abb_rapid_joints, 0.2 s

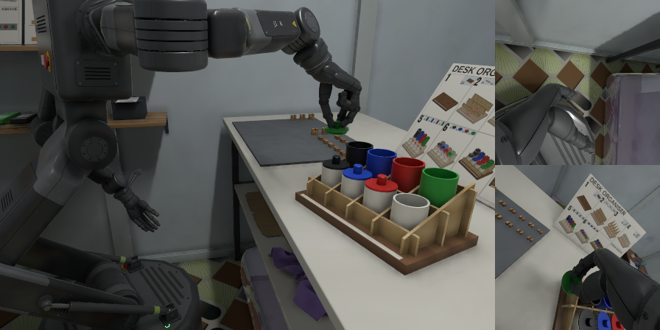R joints 119 99 -114 114 59 -62 46, 409 -520 916, 4 -1 -100, 91 -41 4, 7, tips 15 33 124, 24 54 126, 6 57 125, -10 42 56, -22 42 51. L joints -20 3 4 66 58 -22 50, 218 192 410, 46 -74 -48, -18 -61 77, 96, tips 15 12 123, 21 -106 124, 4 -106 125, -13 -107 122, -28 -104 102. Torso joints 246. Base. Camera -211 -1010 1091, 56 75 -34, 80 -60 -1
T_ROB_R: MoveAbsJ [118.9,99.2,-114.1,114.1,59.5,-62.2,46.5], vmax, fine, tool0;
T_ROB_R: g_MoveTo 7.3;
T_ROB_R: Set_thumb [15.0,33.4,124.0];
T_ROB_R: Set_index [23.9,54.5,125.5];
T_ROB_R: Set_middle [6.3,56.8,125.0];
T_ROB_R: Set_ring [-10.1,42.1,56.1];
T_ROB_R: Set_little [-21.9,41.9,51.0];
T_ROB_L: MoveAbsJ [-20.2,3.4,3.8,66.0,58.4,-21.5,49.9], vmax, fine, tool0;
T_ROB_L: g_MoveTo 96.0;
T_ROB_L: Set_thumb [15.1,12.0,123.1];
T_ROB_L: Set_index [21.1,-105.7,124.2];
T_ROB_L: Set_middle [4.0,-106.2,125.3];
T_ROB_L: Set_ring [-12.5,-106.9,121.5];
T_ROB_L: Set_little [-28.1,-104.4,102.2];
Set_torso [245.9];
Set_base [0.0,0.0,0.0];

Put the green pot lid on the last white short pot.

T_ROB_R: MoveAbsJ [118.4,102.8,-110.2,111.3,58.3,-67.1,48.1], vmax, fine, tool0;
T_ROB_R: g_MoveTo 0.0;
T_ROB_R: Set_thumb [15.9,45.6,120.3];
T_ROB_R: Set_index [22.0,48.1,122.6];
T_ROB_R: Set_middle [6.0,51.1,122.3];
T_ROB_R: Set_ring [-10.6,41.7,56.6];
T_ROB_R: Set_little [-21.6,41.9,51.0];
T_ROB_L: Set_thumb [15.0,11.9,123.1];
T_ROB_L: Set_index [21.1,-105.6,124.3];
Set_base [0.1,-0.2,0.0];
